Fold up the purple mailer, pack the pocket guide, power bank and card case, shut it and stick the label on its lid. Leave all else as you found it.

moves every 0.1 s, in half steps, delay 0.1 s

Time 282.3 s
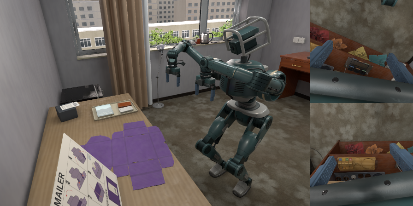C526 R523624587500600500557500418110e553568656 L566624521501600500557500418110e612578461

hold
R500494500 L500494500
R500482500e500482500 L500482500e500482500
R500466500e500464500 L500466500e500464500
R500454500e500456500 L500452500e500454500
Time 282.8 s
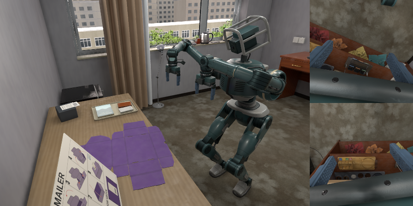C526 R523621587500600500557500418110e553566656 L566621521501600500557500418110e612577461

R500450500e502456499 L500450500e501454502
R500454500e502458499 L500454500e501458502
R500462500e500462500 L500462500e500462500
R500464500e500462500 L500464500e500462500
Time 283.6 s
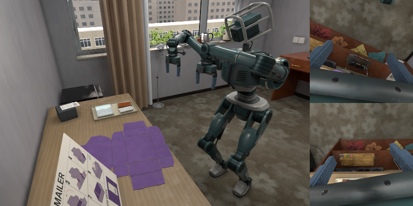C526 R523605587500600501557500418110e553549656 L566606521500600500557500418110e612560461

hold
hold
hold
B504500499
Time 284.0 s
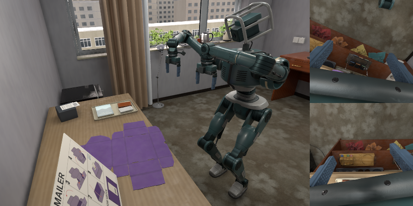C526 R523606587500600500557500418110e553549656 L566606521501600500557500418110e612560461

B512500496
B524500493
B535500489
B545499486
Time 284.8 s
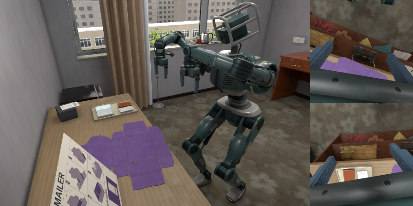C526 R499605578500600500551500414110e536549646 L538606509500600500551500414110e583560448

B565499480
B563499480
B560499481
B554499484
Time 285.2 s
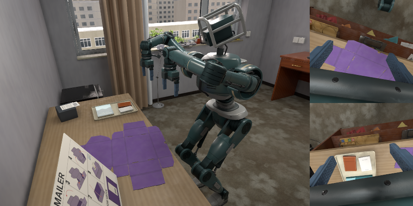C526 R476605571500600500546500411110e517549637 L510606500501600500546500411110e552560436

B547500486
B538500488
B527500491
B516500495
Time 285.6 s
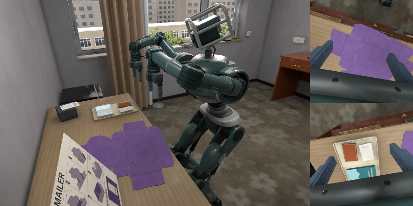C526 R460606567501600501542500409110e502549630 L491606494501600500542500409110e528560429

hold
hold
hold
hold
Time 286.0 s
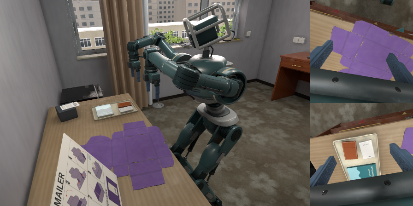C526 R458605567500600500542500409110e500549629 L489606494501600500542500409110e524560427

hold
hold
L503502501502498499500
L506506504507494496500e504502494
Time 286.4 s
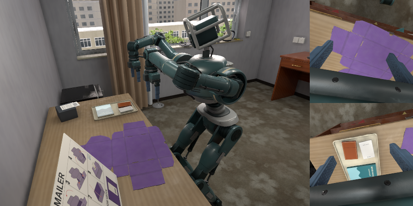C526 R458605567500600500542500409110e500549629 L489606494501600500542500409110e524560427

L511512508513490494500e510498488
L518518513517484489500e514496484
L524520517522478487500e520496477
L528520520529470483500e524496472
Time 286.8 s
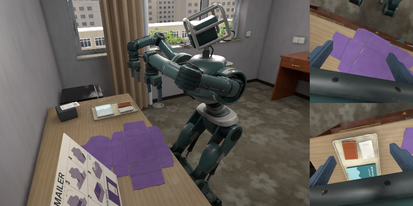C526 R458605567500600500542500409110e500550629 L492609496507599511551506414110e526559425

L532518524536462478500e530498467
L530514528539454471500e532500466
L523506529542446468500e537500463
L516498528545436464500e544502458
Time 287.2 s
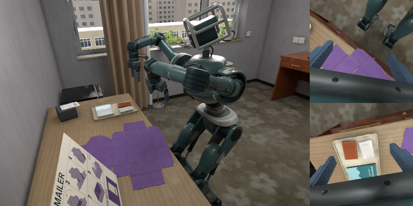C526 R458605567500600500542500409110e500550629 L499612502516590541577514437110e532559418

L505492524547426461500e548502458
L490486516547420456500e553502458
L474482502548414453500e554506461
L459484485547410452500e555510463
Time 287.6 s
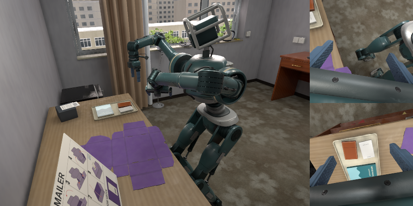C526 R458605567500600500542500409110e500549629 L499610506507565576600497494110e542559409

L446490464546408450500e558510464
L441500445545406448500e559514466
L443514426543406447500e557514471
L450528413538410447500
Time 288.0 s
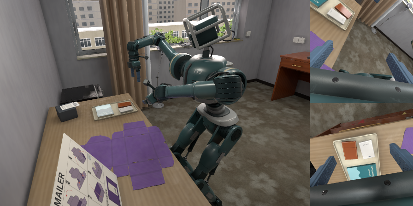C526 R458605567500600500542500409110e500549629 L487609497468541585572452551110e554561401

L462538407533416450500
L476548404530422453500
L490552409526430458500
L502552419521440462500
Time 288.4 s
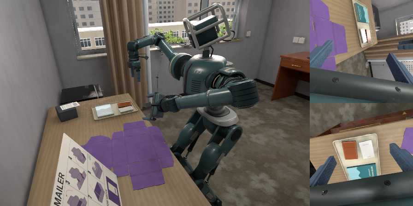C526 R458605567500600500542500409110e500549629 L479619476435542564509421561110e566564396

L509548433518450469500e531512491
L513542446512460476500e525514492
L512532462508472480500e516506496
L507518479505482488500e508502498
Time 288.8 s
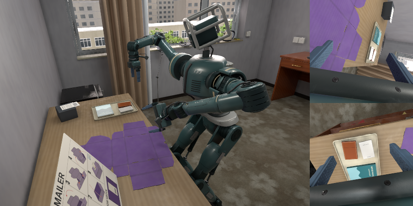C526 R458605567500600500542500409110e500549629 L482628462426551544471417548110e573567394

L503508492e502500499
Le500498500
hold
hold
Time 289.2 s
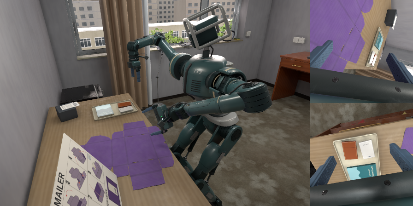C526 R458606567500600500542500409110e500549629 L482630460426553541466417545110e574567394

hold
hold
L499500498499498498500
L491500491503492496500
L477500476508480494500
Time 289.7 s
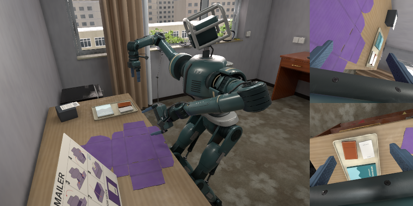C526 R458605567500600500542500409110e500549629 L482630460426554540464418544110e574566394

L458502456512466489500e482506500
L442500438517450485500e470506504
L435502425526434480500e462506505
L435502416534422478500e458512505
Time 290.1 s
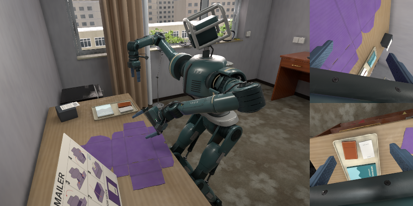C526 R458605567500600500542500409110e500549629 L471630449421558522446418521110e570567394

L443504414539412476500e453514508
L456510421546404475500e445518512
L472514436549400473500e445526512
L490518454553400471500e446528514
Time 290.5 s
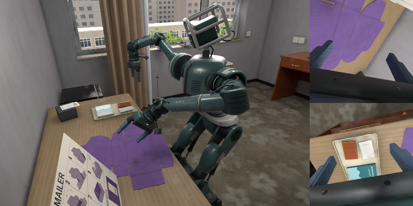C526 R458605567500600500542500409110e500550629 L460632432430571490440434455110e559570396

L508522476551404468500e449532514
L522522500549410464500e449530519
L532520520546418463500e455530518
L536512531542430463500e462530517
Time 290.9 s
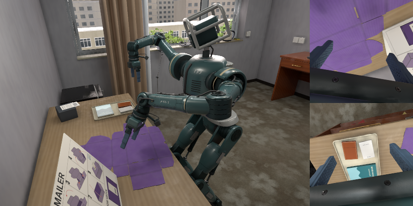C526 R458606567500600500542500409110e500550629 L462637428464592482480474406110e548577400

L536506536536442464500e468526516
L533502535526456467500e474522515
Re500498500 L526498529519468475500e479518511
L516498519512480483500e486516507
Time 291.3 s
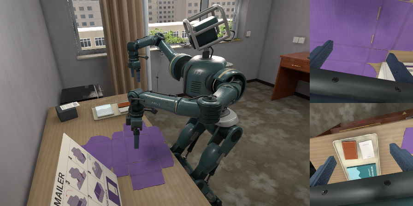C526 R458606567500600500542500409110e500550629 L470638436494600496517497402110e541583403

L508498507505492493500e495506503
hold
L500500500
hold
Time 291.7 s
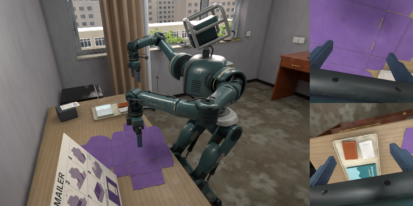C526 R458606567500600500542500409110e500549629 L472637438500600500523500403110e540585404

hold
hold
R499502503498502501500
R498504505496504500500
R498506510492508497500
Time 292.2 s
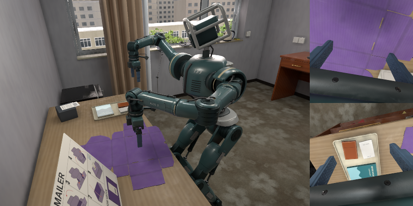C526 R458606567500600499541499409110e500550630 L472637438500600500523500403110e540585404

R497508513492510497500
R496510513489512496500e508530521
R496514513485512496500e513538525
R496520511482514496500
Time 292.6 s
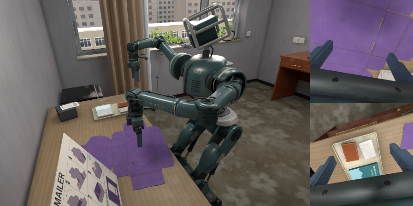C526 R457608570502600491533491406110e501556634 L472637438500600500523500403110e540585404

R497524504480514492500
R500528496479512490500
R500532487478510491500
R501536475477508489500e489578510
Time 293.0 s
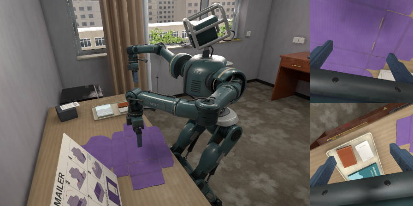C526 R457613570506597475523475406110e502569640 L472637438500600500523500403110e540585404

R504536460476506488500e478578500
R508534445477500485500e468588489
R509530428478494487500e459590476
R513528415479490486500e452582463
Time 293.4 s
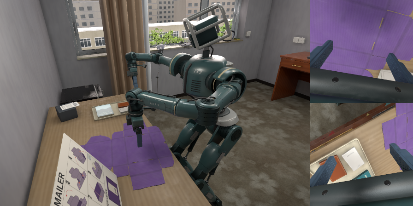C526 R458621560515590458518456412110e498588640 L472637438499600500523500403110e540585404

R520520402480486488500e446570451
R527510394484480490500e439560437
R535502388490476494500e433548424
R543496386494474496500e430528414 L500500500502500499500
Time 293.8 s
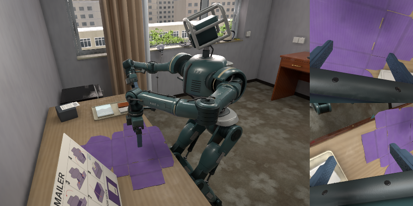C526 R463625538528582450524443421110e485604629 L472637438500600500523500403110e540585404

R552492389496470502500e433510411
R557490395501468506500e435496403
R561490404504468509500e442482397
R562490415508470512500e450468400
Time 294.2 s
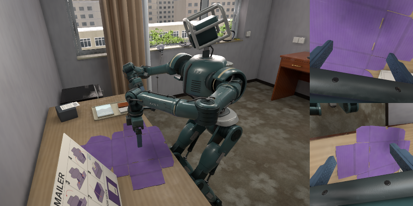C526 R474623514537582458543444429110e470607608 L472637438500600500523500403110e540585404

R563494426511472517500e458454398
R561498438513472521500e468450404
R554502451515474521500e477444411
R548504462516478523500e486438415
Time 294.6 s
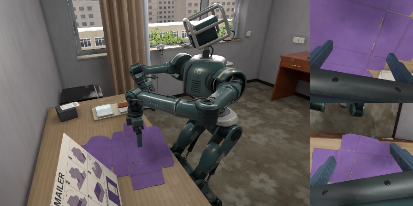C526 R487622498533591474565458436110e460598586 L472637438500600500523500403110e540585404

R539508471515482526500e493438423
R531510478515484526500e501442430
R523510484513486525500e506442441
R516512487512488523500e509448451
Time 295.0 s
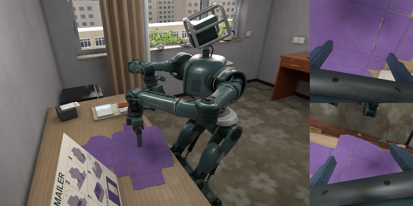C526 R495624492517598490579480442110e458585568 L472637438500600500523500403110e540584404

R512510492510490520500e511458456
R506506495508494516500e512464465
R504506498506496513500e510472475
R502504499504496509500
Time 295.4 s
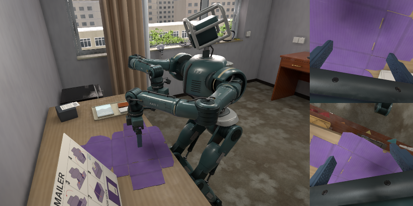C526 R497626490503600498584496446110e460575558 L472637438500600500523500403110e540585404

R500502500503498505500
hold
hold
R514534488502470513460 L492550506496500506500
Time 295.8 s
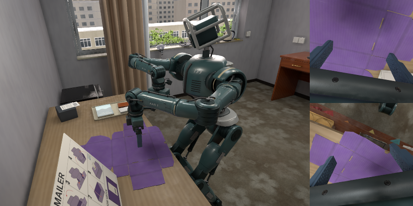C526 R497627490500600500585500447110e461572556 L472637438500600500523500403110e540585404

R527568478503442523460 L486596512496500513500
R529580474505432527460e520518429 L486608512497500513500
R529576477503432528460e526512431 L489590510497500513500
R530576476503432528460e528516432 L495560507
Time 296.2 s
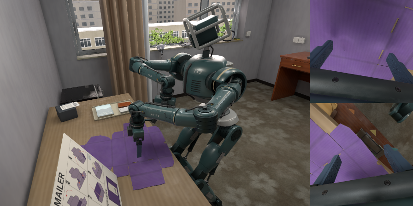C526 R502641485483599500598517486083e464575545 L469656440492600498523500403110e539592404

R528576475502438526460e530520436 L498534501
R512564485502462521460 L499522498
R497552495499486516460 L500526500
R489548496496498513460 L500528500
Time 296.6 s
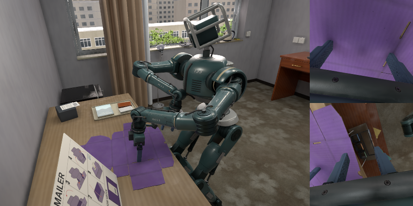C526 R506656481467594493591534522047e470579532 L469661441489599497523500403110e539596405

R489542496496500511460
R492526497498500505466
hold
hold
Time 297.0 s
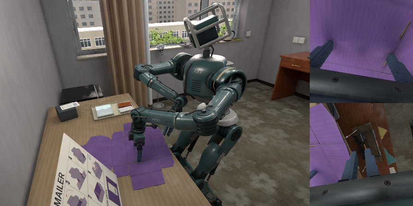C526 R505663481460591491589541521011e472583528 L469661441490599497523500403110e539596405

R497500499
hold
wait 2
R496502497
hold
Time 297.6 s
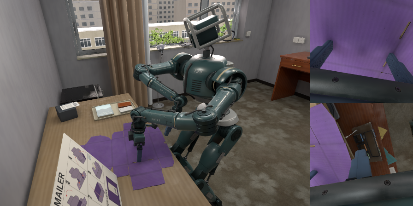C526 R505663481460591491589541521000e471583528 L469661441490599497523500403110e539596405

hold
hold
R488510495 L500530500
R480516492
